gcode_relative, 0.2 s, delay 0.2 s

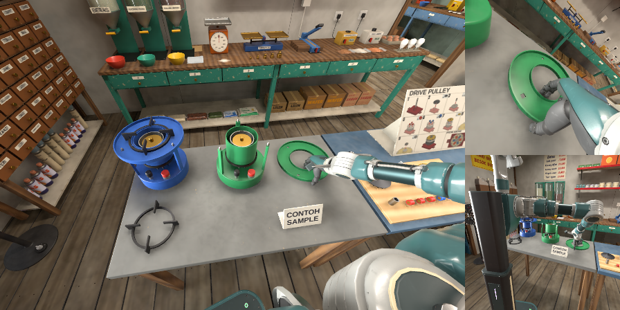R 406 -522 15, 1 0 -100, 93 -37 0, 71, tips 15 6 125, 23 92 126, 6 92 125, -10 40 65, -21 39 58. Base. Head -23 48. Camera 124 -37 643, 62 -26 -74, -39 -92 0

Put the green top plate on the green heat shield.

G91 G1 X-0.1 Y-0.4 Z-0.6 A0.0 B0.0 C0.0 S78.2
M100 (index) 0.1 -1.2 0.0
M100 (middle) 0.0 -3.3 -0.1
